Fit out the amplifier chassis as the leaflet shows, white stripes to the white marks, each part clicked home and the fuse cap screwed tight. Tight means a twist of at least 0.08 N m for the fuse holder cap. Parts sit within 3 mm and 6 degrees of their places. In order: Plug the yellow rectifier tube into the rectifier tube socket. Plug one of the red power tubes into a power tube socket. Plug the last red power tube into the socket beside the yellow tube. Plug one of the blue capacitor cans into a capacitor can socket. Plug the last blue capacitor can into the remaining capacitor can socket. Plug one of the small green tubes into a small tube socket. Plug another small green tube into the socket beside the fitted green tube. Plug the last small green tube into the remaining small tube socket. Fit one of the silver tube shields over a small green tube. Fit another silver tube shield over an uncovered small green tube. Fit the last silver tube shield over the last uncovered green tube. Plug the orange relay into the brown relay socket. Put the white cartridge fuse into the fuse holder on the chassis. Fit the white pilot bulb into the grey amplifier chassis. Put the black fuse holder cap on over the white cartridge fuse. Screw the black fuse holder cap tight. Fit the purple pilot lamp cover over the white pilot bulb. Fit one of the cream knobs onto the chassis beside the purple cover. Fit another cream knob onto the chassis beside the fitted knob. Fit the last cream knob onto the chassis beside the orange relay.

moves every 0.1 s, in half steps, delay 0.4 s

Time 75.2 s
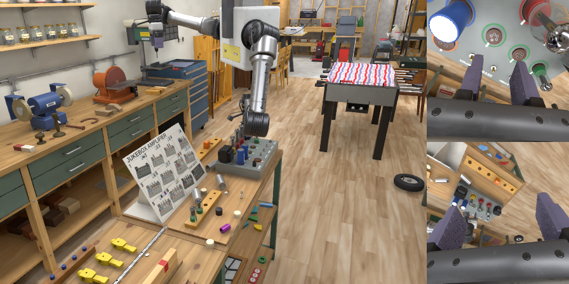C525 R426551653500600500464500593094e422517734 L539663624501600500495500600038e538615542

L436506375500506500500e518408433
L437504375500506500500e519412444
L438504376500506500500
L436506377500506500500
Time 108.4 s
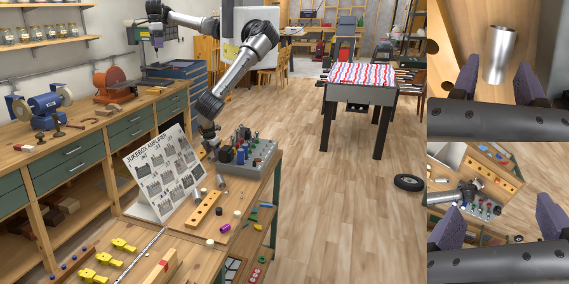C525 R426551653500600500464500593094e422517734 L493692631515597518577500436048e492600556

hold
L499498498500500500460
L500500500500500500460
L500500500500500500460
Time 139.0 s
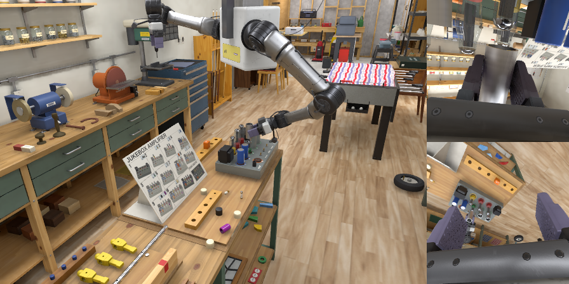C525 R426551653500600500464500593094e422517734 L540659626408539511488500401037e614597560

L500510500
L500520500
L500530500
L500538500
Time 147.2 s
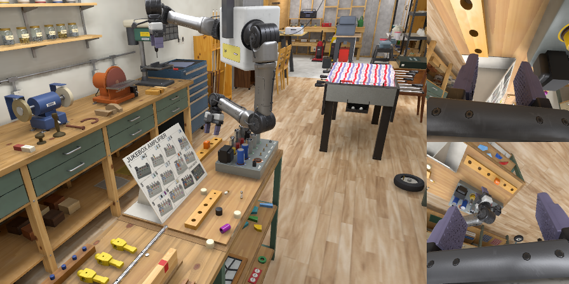C525 R426551653500600500464500593094e422517734 L491666640484594471588500452050e551630592

L485522546515418504500e486492537
L484526542515418509500e473498503
L486530537514420511500e475502487
L489536534514418511500e484502488
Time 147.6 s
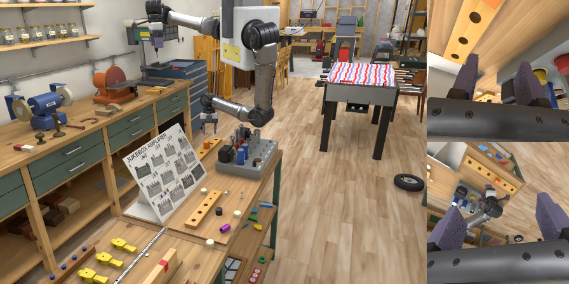C525 R426551653500600500464500593094e422517734 L488669650502598479600500508050e553629612

L490538526512424512500e496502495
L493532514509440509500e501502493
L496522506506460508500e502504490
L498510501502480505500e500502491
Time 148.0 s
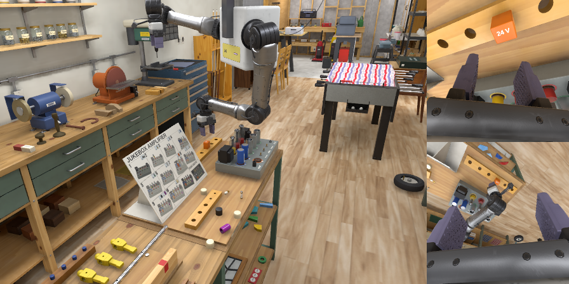C525 R426551653500600500464500593094e422517734 L485674659506599492578501562050e549628616

hold
hold
hold
L500512500500500500500
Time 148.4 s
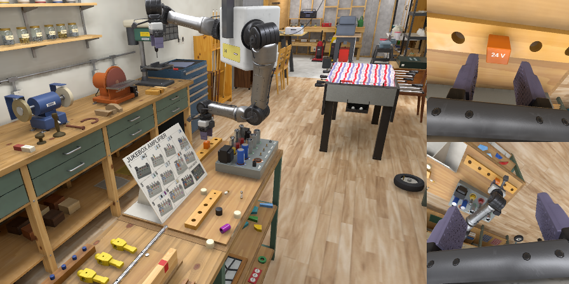C525 R426551653500600500464500593094e422517734 L483681663501600499544500590050e549628614

L498526501
L498540501500498500500
L500544500
L502540499
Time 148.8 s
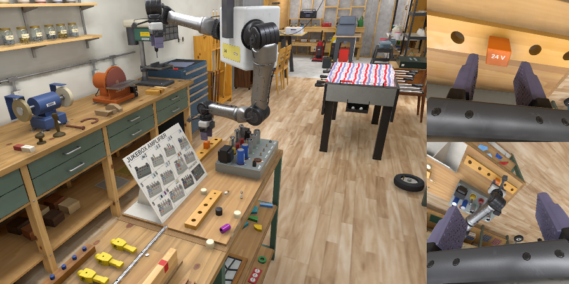C525 R426551653500600500464500593094e422517734 L483681663500600500541500591050e549628614

L500530500
L500518500
L500506500
hold
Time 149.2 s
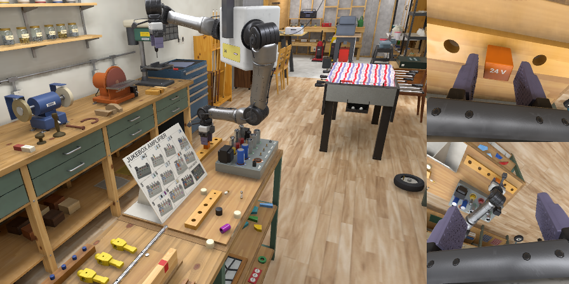C525 R426551653500600500464500593094e422517734 L483689663500600500541500591050e547628614

L500500500502500499460
L500500500502500499460
L500500500500500500460
hold
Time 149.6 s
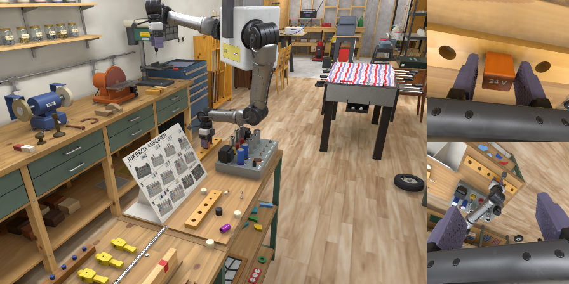C525 R426551653500600500464500593094e422517734 L483693663500600500541500591050e547628614

L500500500500500500460
hold
hold
hold
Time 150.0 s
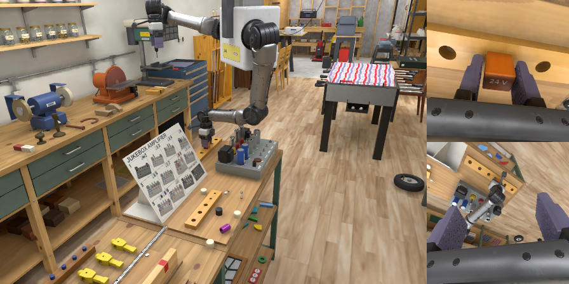C525 R426551653500600500464500593094e422517734 L483693663500600500541500591035e547628614

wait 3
L500482500
L500464500
L500454500
L500458500
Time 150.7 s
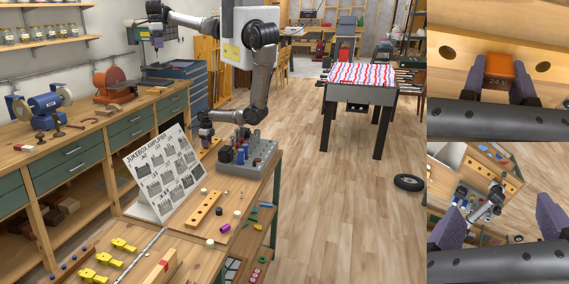C525 R426551653500600500464500593094e422517734 L483693663500600500541500591033e547628614

L500474500
hold
hold
hold
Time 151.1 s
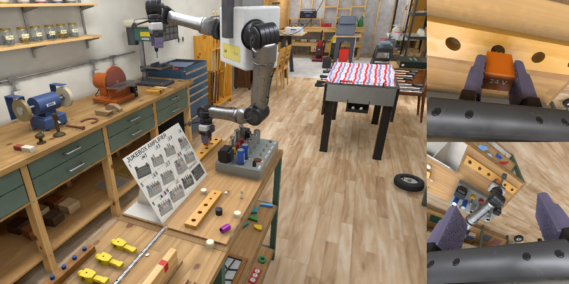C525 R426551653500600500464500593094e422517734 L483684663500600500541500591033e548628614

L498498501e491502491
Le480504476
Le472506467
hold
hold
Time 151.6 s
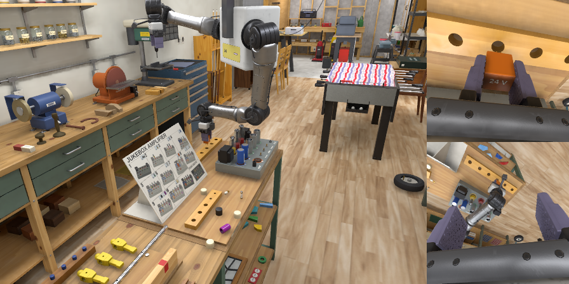C525 R426551653500600500464500593094e422517734 L483683663500600500541500591033e549628614

hold
B502502500
B510509500
B521520500
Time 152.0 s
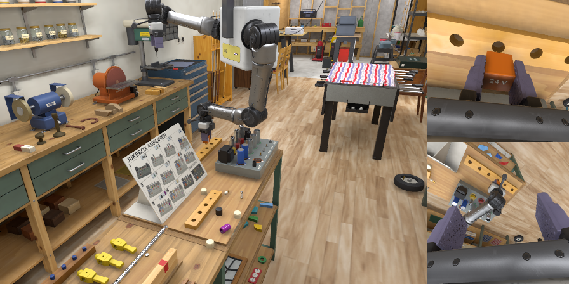C525 R426551653500600500464500593094e422517734 L483683663500600500541500591033e545629609

B531532499
B538539499
B542541499
B540539499
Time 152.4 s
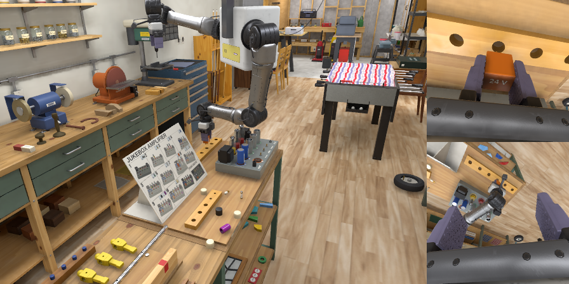C525 R426551652500600500464500593094e421517733 L483683662500600500541500591033e544629608

B534534499
B524524500
B512512500
hold
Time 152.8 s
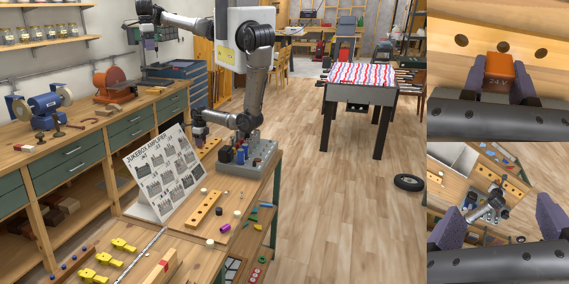C525 R417551633500600500464500593094e413517714 L474683642500600500541500591033e535629589

hold
hold
hold
hold
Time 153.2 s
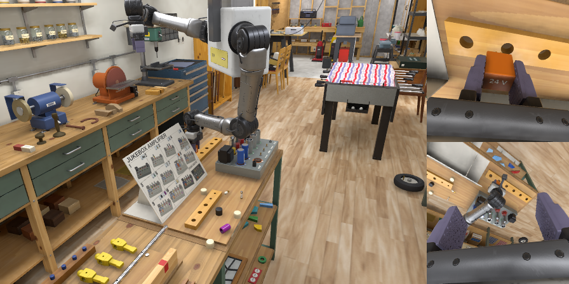C525 R411551619500600500464500593094e407517700 L467683628500600500541500591033e529629575

hold
L502482499
L510460498
L536432488
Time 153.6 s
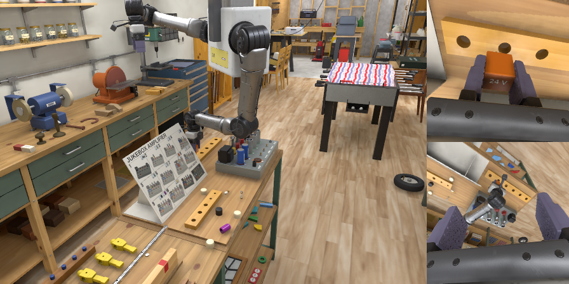C525 R411551620500600500464500593094e407517701 L468683629500600500541500591033e529629575

L565418479
L595420468
L614432462
L628446458
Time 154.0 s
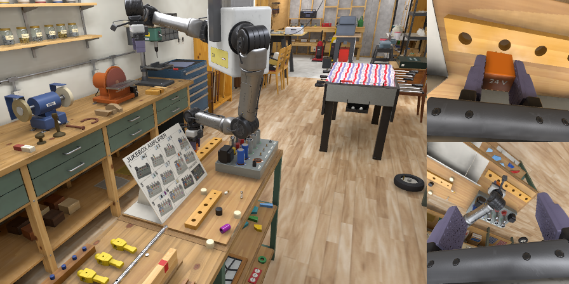C525 R411551620500600500464500593094e407517700 L469679629500600500541500591033e530629575

L632456456
L633466455
L635474454e603466427
L638484455e602454419
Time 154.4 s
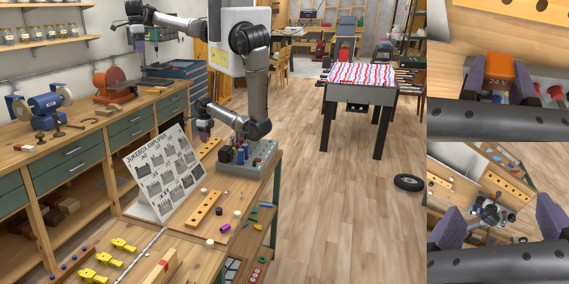C525 R411551620500600500464500593094e407517700 L486663623500600501541500591033e546629568

L635496454e598444416
L632518458e590436413
L624544459e570438416
L597576467e540454434
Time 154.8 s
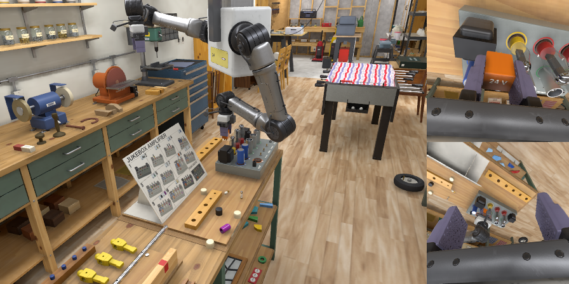C525 R411551620500600500464500593094e407517700 L513656614500600501541500591033e568624555

L566594477e515476460
L534584489e499494483
L514558496
L502528499
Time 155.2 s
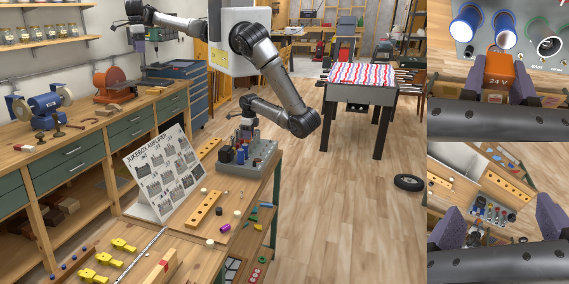C525 R411551620500600500464500593094e407517700 L541659605500600500541500591033e586612537

hold
hold
hold
hold
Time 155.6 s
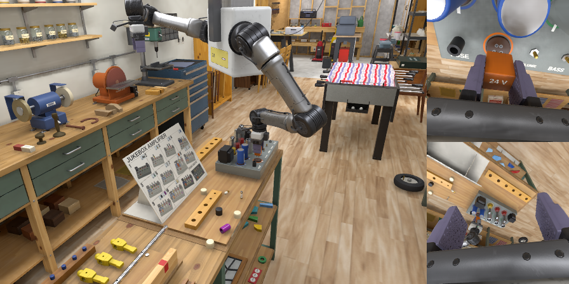C525 R411551620500600500464500593094e407517700 L550676602500600500541500591033e588610532

L500504500500498500500
L499508503
L499508503
L498508501
L500510500
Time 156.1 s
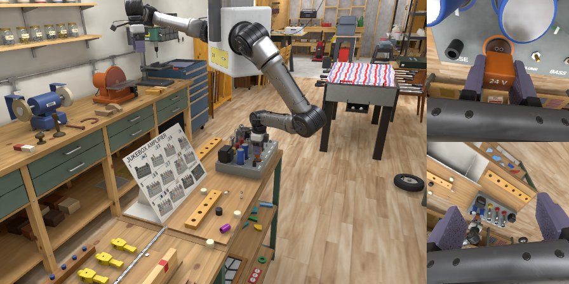C525 R411551620500600500464500593094e407517700 L550676602500600500541500591033e588610532

L500514500
L500514500
L500518500
L500522500
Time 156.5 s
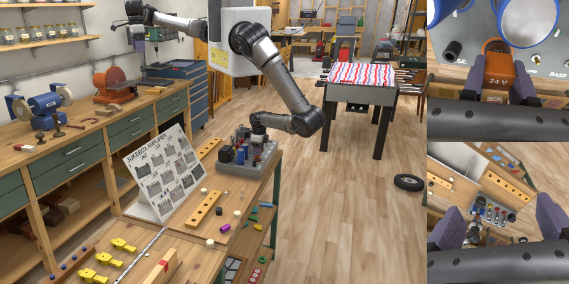C525 R411551620500600500464500593094e407517700 L550678602500600500540500592033e587610533

L500524500
L500524500
L500522500
L500518500
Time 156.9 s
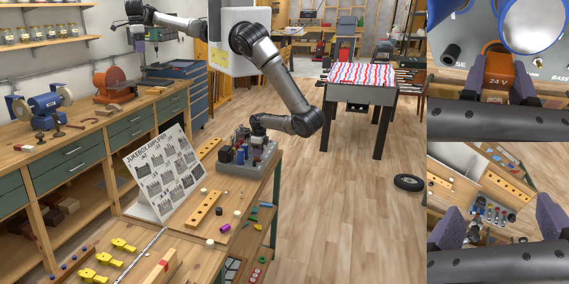C525 R411551619500600500464500593094e407517700 L550680602500600500540500592033e587610533

hold
L500510500
L500502500
L500500500
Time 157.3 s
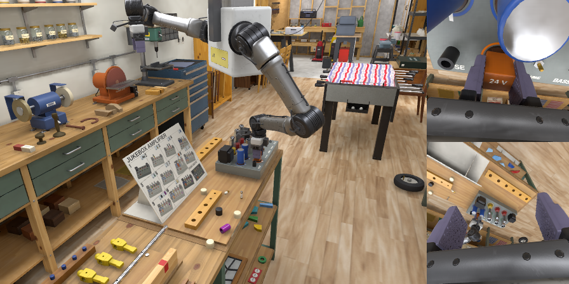C525 R411551619500600500464500593094e407517700 L550682602500600500540500592033e587611533

hold
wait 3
L500498500
hold
hold
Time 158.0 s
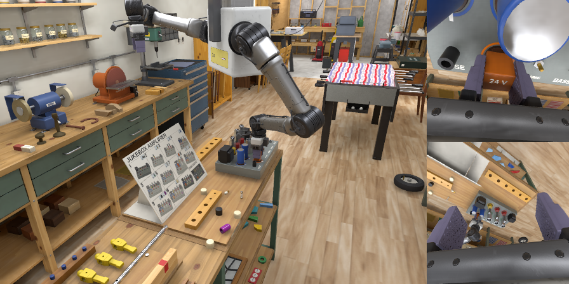C525 R411551620500600500464500593094e407517700 L550682602500600500540500592033e587611533

L500498500498500501514
hold
L500498500500500500500
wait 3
L500492500
L500478500
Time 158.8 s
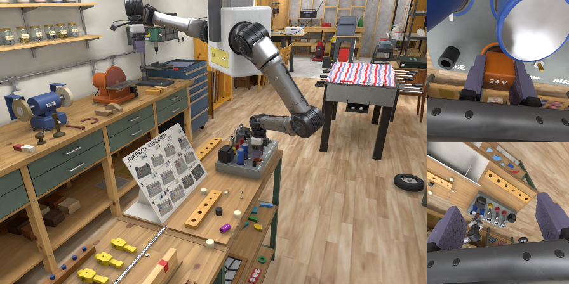C525 R411551620500600500464500593094e407517700 L550681602500600500540500592037e587611533

L498462496500500500478
L494450487500498500500
L485454461500496500500e499486463
L470472424500496500500
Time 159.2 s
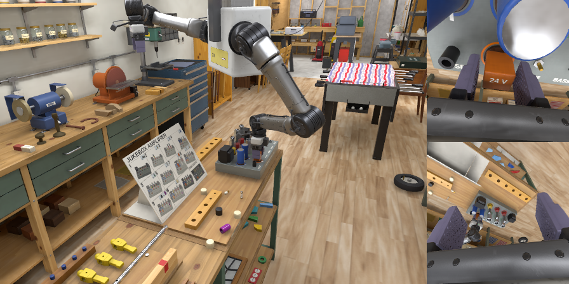C525 R411551620500600500464500593094e407517700 L550680602500600500540500592047e587610533

L457494390500494500500
L452508379500494500500
L452516379500494500500
L450522380498494501500
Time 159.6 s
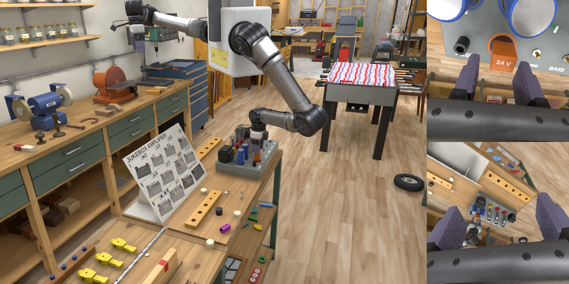C525 R411551620500600500464500593094e407517700 L548672599500600500539500592047e588608529

L449526378498492501500
L453530381500492500500
L455536386500494500500
L459542395500494500500
